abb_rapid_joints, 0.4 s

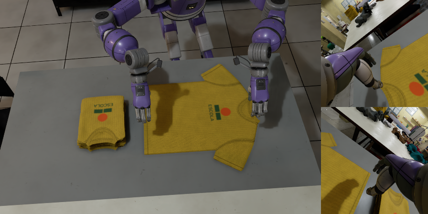R joints 131 63 -85 85 -110 69 -144, 636 -384 154, 0 0 -100, 98 -21 0, 59, tips 15 9 125, 21 82 125, 4 83 125, -12 83 122. L joints 128 14 -85 58 69 -65 35, 725 23 135, -1 0 -100, -98 21 1, 60, tips 15 -8 125, 21 -83 126, 4 -82 126, -12 -82 122. Torso joints 276. Base. Camera 1371 -465 1237, -56 10 -82, 26 96 -6
T_ROB_R: MoveAbsJ [130.7,63.1,-85.0,85.1,-109.6,69.3,-143.7], vmax, fine, tool0;
T_ROB_R: g_MoveTo 58.8;
T_ROB_R: Set_thumb [15.1,9.0,124.5];
T_ROB_R: Set_index [20.9,82.4,125.3];
T_ROB_R: Set_middle [4.2,83.2,125.3];
T_ROB_R: Set_ring [-12.3,82.9,121.6];
T_ROB_L: MoveAbsJ [128.3,13.6,-84.9,57.6,68.9,-65.4,35.5], vmax, fine, tool0;
T_ROB_L: g_MoveTo 59.8;
T_ROB_L: Set_thumb [15.2,-7.8,124.8];
T_ROB_L: Set_index [20.9,-82.8,125.7];
T_ROB_L: Set_middle [4.2,-82.5,125.6];
T_ROB_L: Set_ring [-12.2,-82.5,121.5];
Set_torso [275.7];
Set_base [0.0,0.0,0.0];

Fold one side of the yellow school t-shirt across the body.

T_ROB_R: MoveAbsJ [123.5,60.3,-86.4,79.5,-112.6,60.3,-143.3], vmax, fine, tool0;
T_ROB_R: g_MoveTo 32.3;
T_ROB_R: Set_thumb [16.1,32.3,121.5];
T_ROB_R: Set_index [20.9,67.9,124.3];
T_ROB_R: Set_middle [4.2,75.2,124.3];
T_ROB_R: Set_ring [-12.3,80.9,121.6];
T_ROB_L: MoveAbsJ [123.0,7.9,-84.7,45.5,67.2,-58.5,29.4], vmax, fine, tool0;
T_ROB_L: g_MoveTo 53.9;
T_ROB_L: Set_thumb [15.2,-12.2,124.8];
T_ROB_L: Set_index [20.9,-81.4,125.7];
T_ROB_L: Set_middle [4.2,-80.3,125.6];
T_ROB_L: Set_ring [-12.3,-81.9,121.5];
